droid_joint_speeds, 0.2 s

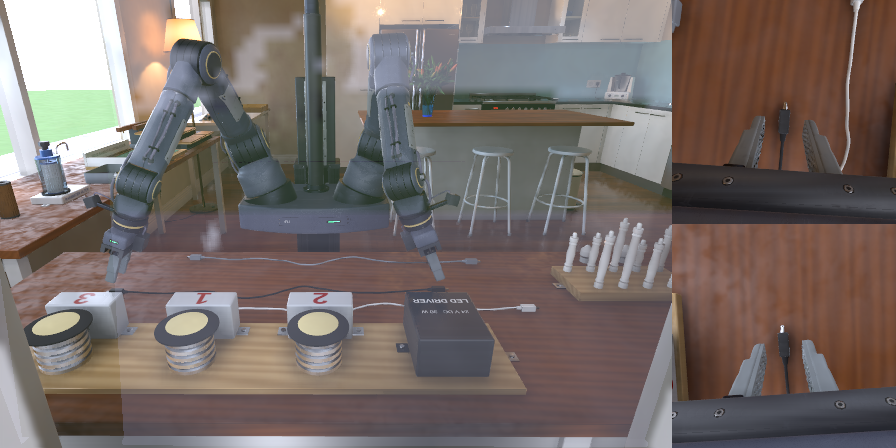R joints -8 46 -38 93 -25 35 92, 485 -430 57, 0 -39 -92, -100 0 0, 35. L joints -22 48 -32 100 -31 41 114, 482 293 56, 0 39 -92, 100 0 0, 38. Torso joints 517. Base. Camera 1311 66 482, -94 0 -35, 0 100 -1

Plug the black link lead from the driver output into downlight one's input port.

[0.09, 0.14, 0.02, -0.04, 0.02, -0.12, 0.01, 0.71, 0.07, 0.13, 0.00, -0.02, 0.00, -0.13, 0.02, 0.75, 0.000, 0.000, 0.000, 0.00]
